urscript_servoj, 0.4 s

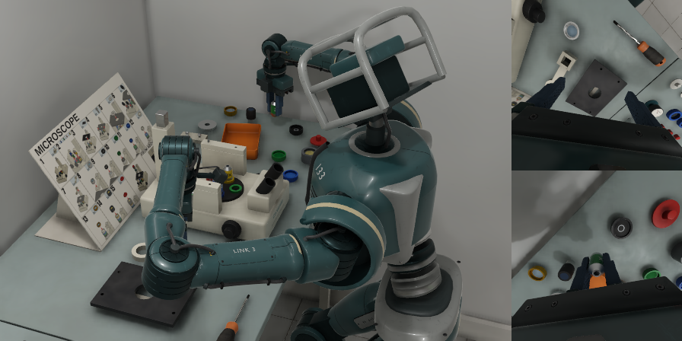R joints 81 76 -80 68 -93 90 -72, 436 -591 73, 0 0 -100, -89 45 0, 23. L joints 105 44 -88 115 -76 96 -85, 392 154 180, 1 0 -100, -39 92 0, 110. Torso joints 294. Base. Camera -169 1226 1161, 29 -77 -56, -94 -34 -1
servoj([1.4186, 1.3317, -1.3970, 1.1842, -1.6178, 1.5778, -1.2497]) # right
rq_move(201) # right
servoj([1.8276, 0.7688, -1.5408, 2.0039, -1.3226, 1.6823, -1.4900]) # left
rq_move(0) # left
set_torso([0.294])
set_base([0.000, 0.000, 0.0000])

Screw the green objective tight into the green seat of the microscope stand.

servoj([1.5197, 1.3681, -1.3808, 1.5212, -1.5893, 1.7130, -1.5644]) # right
rq_move(255) # right
servoj([1.8247, 0.7692, -1.5428, 2.0053, -1.3261, 1.6794, -1.4898]) # left
set_torso([0.296])
